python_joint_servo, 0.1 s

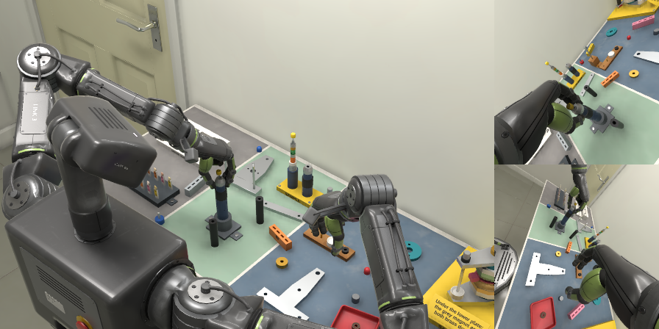R joints 79 74 -55 121 109 -76 -14, 378 -230 1004, 0 0 -100, 46 89 0, 46, tips 15 17 124, 24 77 125, 7 77 126, -10 40 66, -21 39 60. L joints 125 44 -119 127 73 -53 66, 428 103 946, 0 1 -100, -90 43 0, 11, tips 15 -34 123, 23 -64 126, 6 -56 124, -10 -41 56, -22 -42 51. Torso joints 336. Base. Camera -405 -712 1926, 59 51 -62, 63 -77 -3
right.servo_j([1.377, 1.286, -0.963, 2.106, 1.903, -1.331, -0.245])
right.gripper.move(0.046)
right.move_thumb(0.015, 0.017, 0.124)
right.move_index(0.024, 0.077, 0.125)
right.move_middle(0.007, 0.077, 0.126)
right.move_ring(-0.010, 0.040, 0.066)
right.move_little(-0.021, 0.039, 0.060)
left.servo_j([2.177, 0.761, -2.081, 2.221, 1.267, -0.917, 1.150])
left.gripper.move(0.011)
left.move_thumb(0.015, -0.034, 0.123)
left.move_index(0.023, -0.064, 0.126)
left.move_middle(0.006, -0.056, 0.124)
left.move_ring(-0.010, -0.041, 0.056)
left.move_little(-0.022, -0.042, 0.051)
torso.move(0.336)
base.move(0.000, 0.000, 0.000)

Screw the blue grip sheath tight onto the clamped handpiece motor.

right.servo_j([1.376, 1.291, -0.961, 2.110, 1.905, -1.329, -0.246])
right.move_middle(0.007, 0.077, 0.125)
left.servo_j([2.146, 0.835, -2.071, 2.156, 1.502, -0.746, 0.599])
left.gripper.move(0.000)
left.move_thumb(0.014, -0.045, 0.119)
left.move_index(0.021, -0.050, 0.121)
left.move_middle(0.007, -0.056, 0.123)
left.move_ring(-0.011, -0.043, 0.055)
left.move_little(-0.021, -0.042, 0.050)
